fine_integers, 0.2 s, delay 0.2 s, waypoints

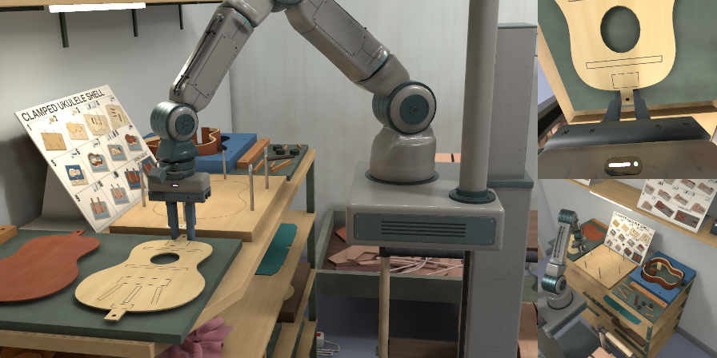R 480 308 914, 0 0 -100, 100 -1 0, 21. Base. Camera 81 1357 1346, 20 -94 -28, -98 -20 -4
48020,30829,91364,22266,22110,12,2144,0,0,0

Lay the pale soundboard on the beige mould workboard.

48062,30737,92990,22325,22173,19,0,24,-1,-6
